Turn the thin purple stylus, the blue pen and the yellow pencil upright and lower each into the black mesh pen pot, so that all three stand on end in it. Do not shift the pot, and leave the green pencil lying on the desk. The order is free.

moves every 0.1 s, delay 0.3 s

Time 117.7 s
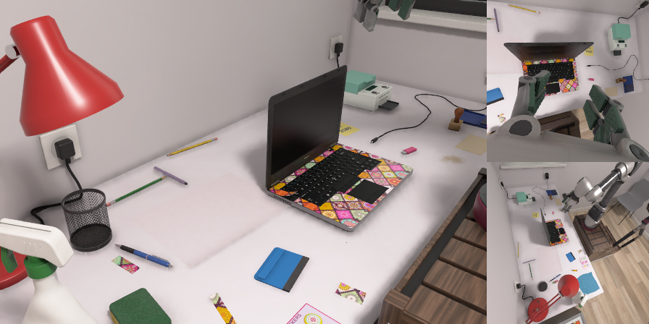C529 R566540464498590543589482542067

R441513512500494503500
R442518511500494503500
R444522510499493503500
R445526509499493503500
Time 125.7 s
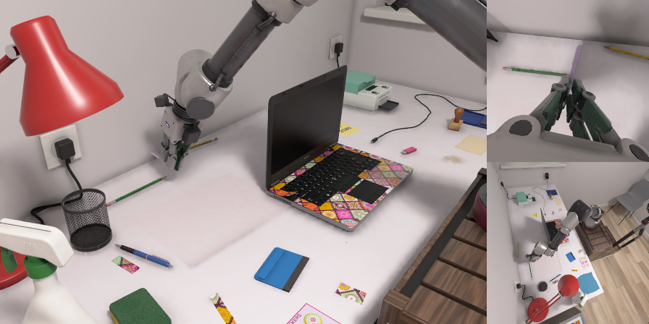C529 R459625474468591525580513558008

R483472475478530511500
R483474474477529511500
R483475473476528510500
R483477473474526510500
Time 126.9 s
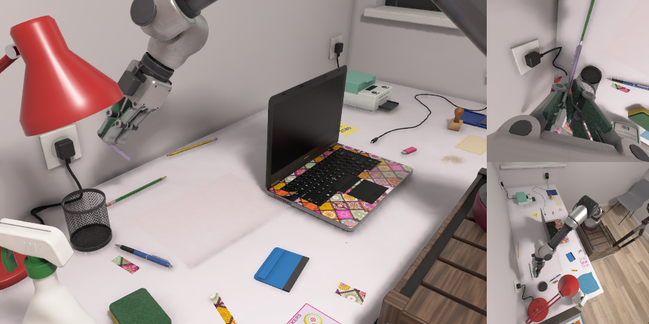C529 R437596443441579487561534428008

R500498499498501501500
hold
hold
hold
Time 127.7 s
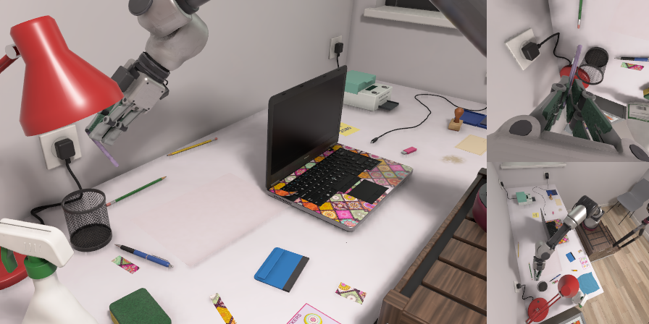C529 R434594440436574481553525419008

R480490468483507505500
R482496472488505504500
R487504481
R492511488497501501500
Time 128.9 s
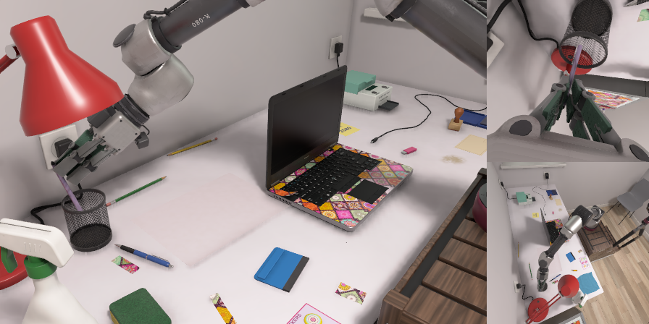C529 R422607423427562471539504408008

R501512500
R502507500
R501502500
R501500500500500500511
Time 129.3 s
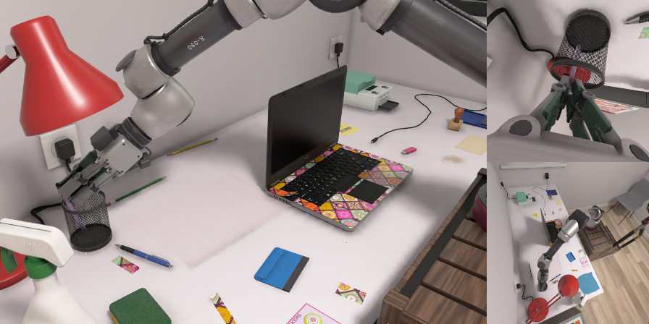C529 R422618423427562471540504408008

R501498500
hold
hold
hold
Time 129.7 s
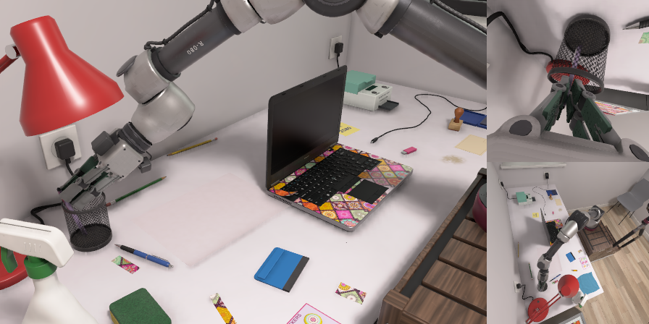C529 R422619423427562471540504408008

hold
hold
hold
R505493503
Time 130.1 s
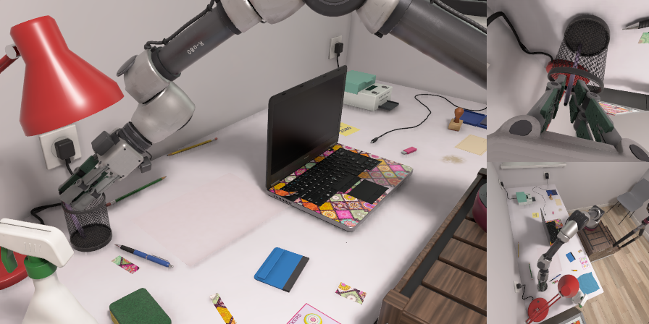C529 R422619423427562471540504408019

R511488507
R520484515502498499500
R526484521505496497503
R528486523509493493500
R527490522514491490500
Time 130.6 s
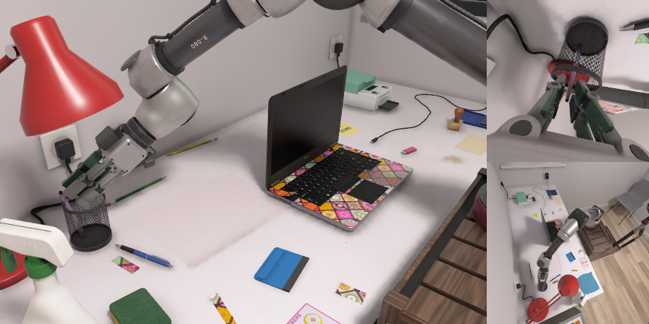C529 R425617425427562471540504408019

R526494521517488488500
R527496520519487488500
R527497520521485487500
R528498518523484487500
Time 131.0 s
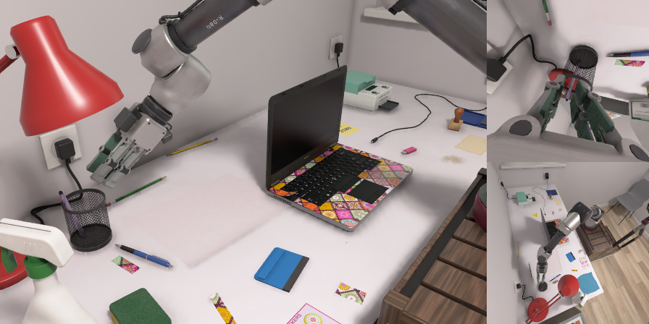C529 R436612434437572473550512414022

R530500517525482488500
R532502515527480488500
R532504510527478489500
R531505503526478490500
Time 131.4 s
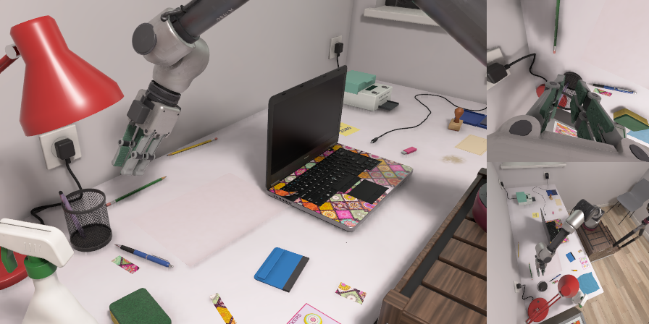C529 R447611442455588484570523432022

R528507496525478492500
R523509489523478494500
R517509484520478495500
R512508482518479496500
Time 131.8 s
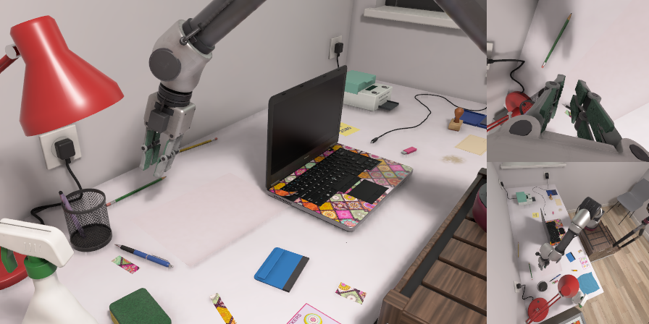C529 R459614445471595505589529466022

R508507481516480497500
R506507481514480498500
R505506481512480498500
R504506481511480498500
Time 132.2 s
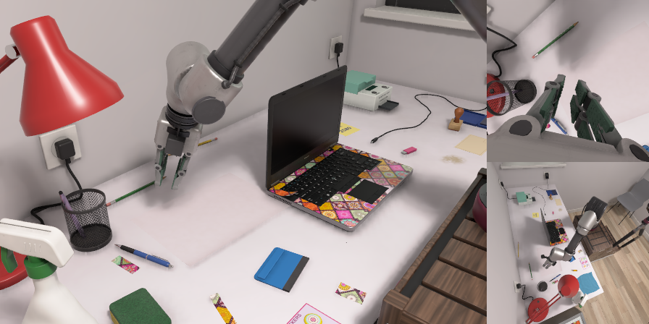C529 R465618439473594523596527503022

R503506480510480499500
R501507479510478499500
R500508476510476498500
R500510474509475498500
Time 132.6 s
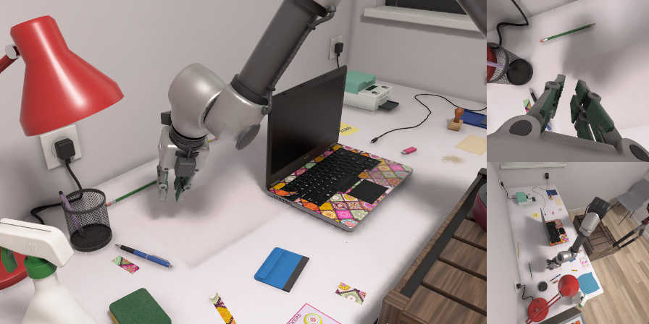C529 R467621431469590531592520533022

R499512469509472497500
R497514466508470497500
R496517463507471496500
R496519466505475497500
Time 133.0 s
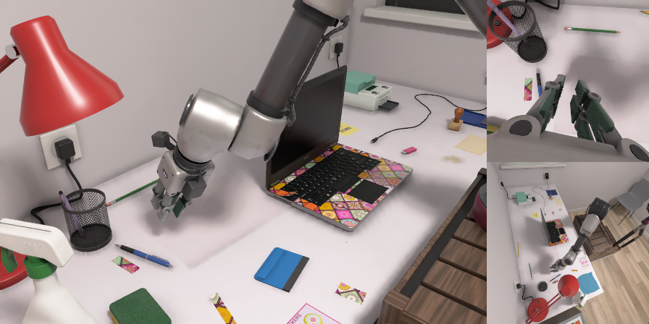C529 R467625420462587531576511564022

R496518475503484498500
R497513486501492499500
R498506495
hold
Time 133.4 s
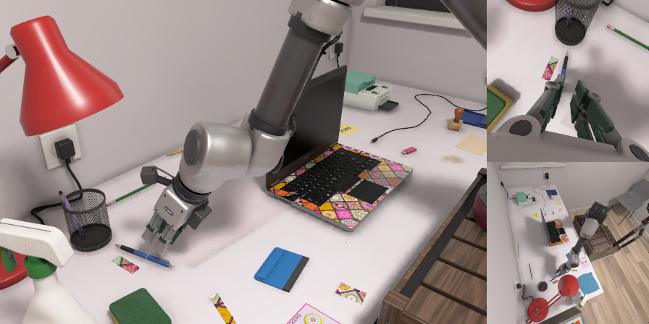C529 R465633406456586524548500588022

hold
R501498500
hold
R502499500
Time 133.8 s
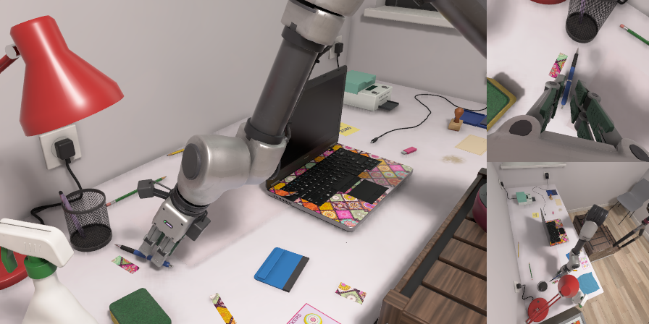C529 R464636404456587523545499589022

R504500500
R505501500
R504502499
R502504500
R501505500
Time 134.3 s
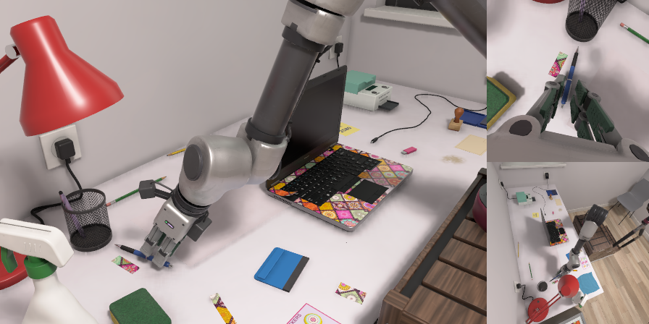C529 R465637404456587523545500589022

R501504500
R501503499
R501502500
R501503500
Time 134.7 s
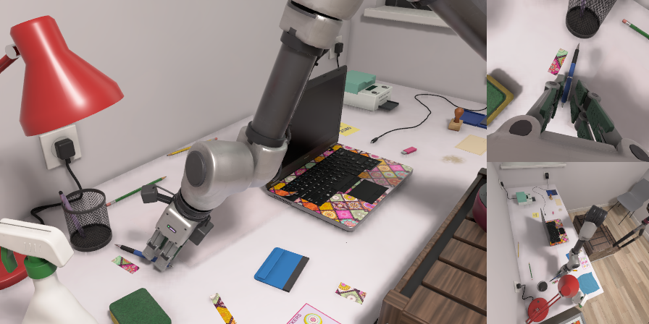C529 R465639404456587523545500589022

R501503500
R501498500
hold
hold
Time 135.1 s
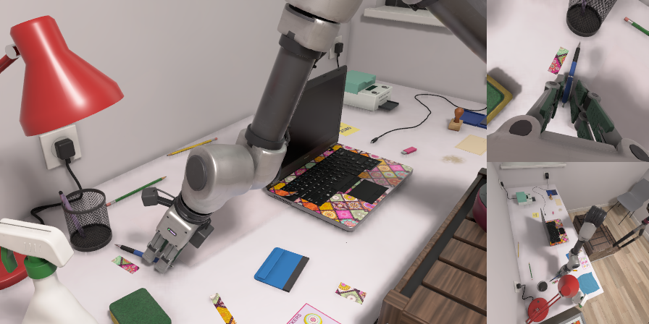C529 R466640404455587523545500589022

hold
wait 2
R501499500500500500478
hold
hold
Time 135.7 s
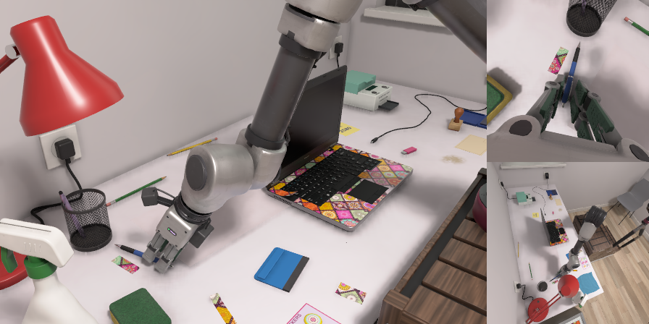C529 R466640404456587523545500589022

hold
hold
hold
hold
hold
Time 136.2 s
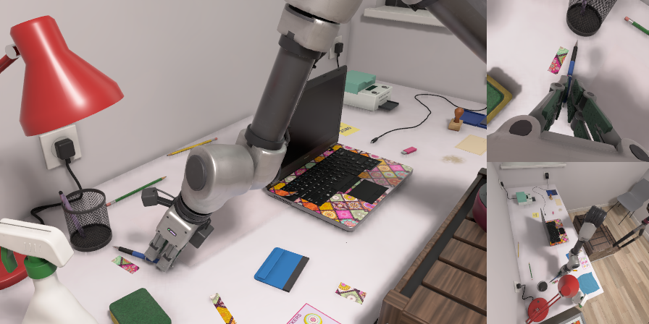C529 R466640404456587523545500589011

R501493503
R501486508500501501500
R501474520500507504500
R501468534500514506500
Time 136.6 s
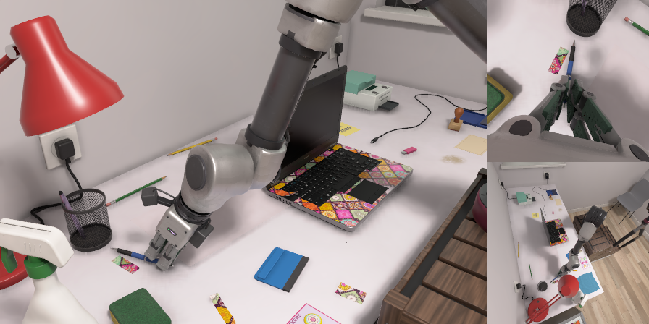C529 R466640404456587523545500589009

R501466546500522508500
R500467552501527509500
R499469552500531509500
R499472549499532508500
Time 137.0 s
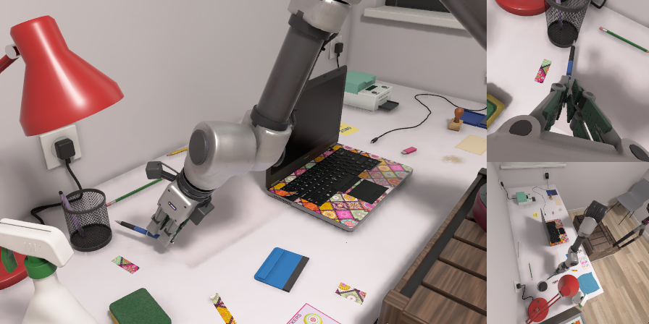C529 R466630414454584528556503583009

R499476544497530506500
R499479539496528504500
R498481534495525502500
R498483530494523502500
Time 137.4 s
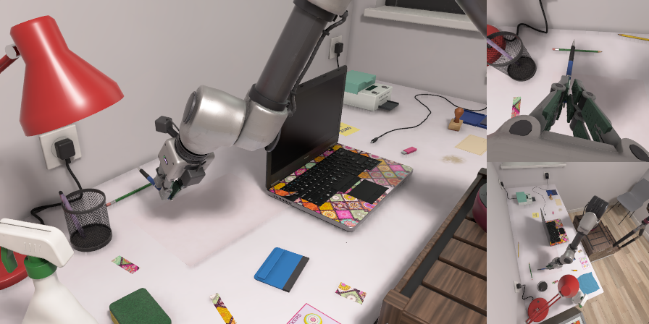C529 R465619434460580545584512553009

R498483528492522501500
R497483527491521501500
R495482525489520500500
R494482524487519500500
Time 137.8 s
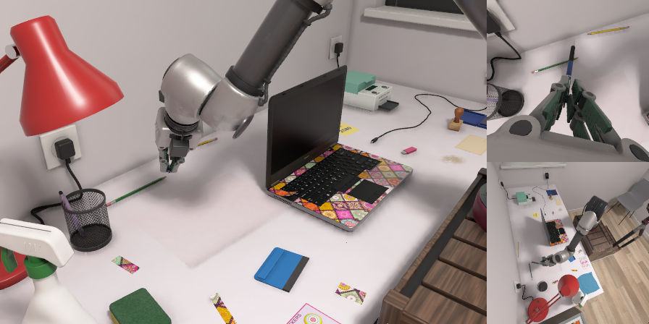C529 R464612448473583549596519521009

R491480523485519500500
R488477522482518501500
R483473517479518502500
R478471509476517503500
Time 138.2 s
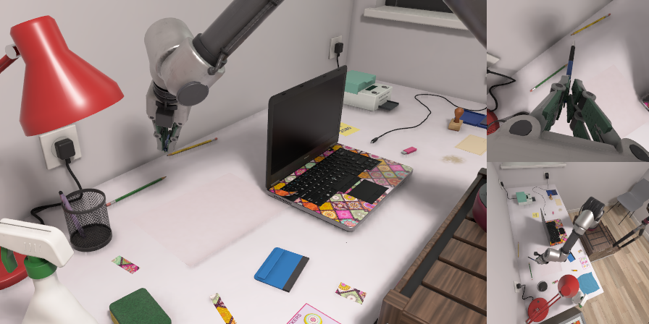C529 R462605459485590541597521491009

R473471494473515504500
R470472480470512506500
R470477466468510509500
R472482459467508511500
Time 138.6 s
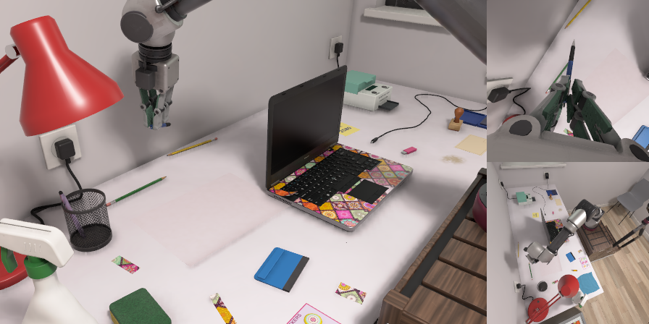C529 R454595465488598516591517461009

R474486454467505513500
R475489452468503514500
R476493449471502515500
R476496449473501516500
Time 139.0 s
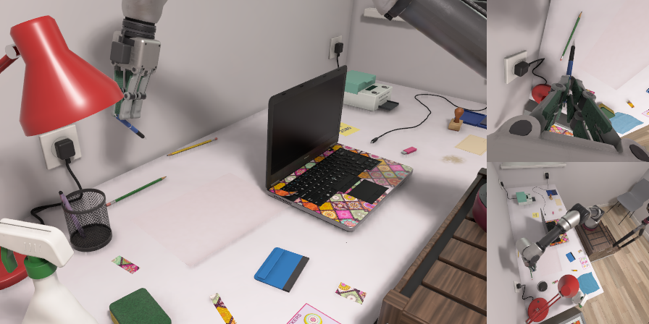C529 R442587452475594476583507444009

R479499451478500515500
R481504457484499512500
R487506468491500507500
R492507480
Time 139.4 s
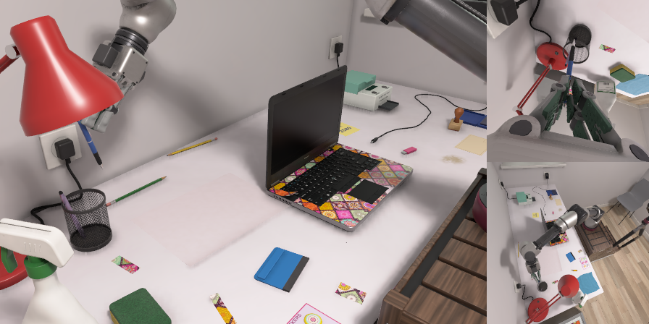C529 R431585432457571445580502440009

R497503491
hold
hold
hold
